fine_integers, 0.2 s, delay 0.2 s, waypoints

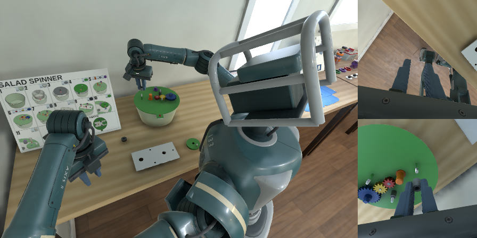R 577 -152 191, 8 -20 -98, 92 40 0, 13. L 360 292 200, 0 1 -100, 0 -100 -1, 24. Base. Camera 39 401 695, 36 -64 -68, -83 -56 9
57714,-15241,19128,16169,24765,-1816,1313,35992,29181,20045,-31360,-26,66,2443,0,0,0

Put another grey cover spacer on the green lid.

57718,-15241,18362,16277,24692,-1829,0,36078,29248,20022,-31359,-27,64,2443,3,-5,6
